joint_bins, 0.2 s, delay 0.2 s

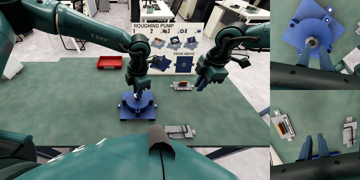R joints 118 40 -124 102 -72 71 -47, 466 -200 145, 0 0 -100, -99 -17 0, 14. L joints 110 21 -116 105 -74 68 21, 407 54 117, -2 0 -100, -83 -55 1, 22. Torso joints 422. Base. Head 10 49. Camera 106 14 487, 65 11 -75, 17 -99 0

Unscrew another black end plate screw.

128 128 128 128 128 128 128 33 121 129 134 116 125 135 37 51 128 128 128 128 128 128
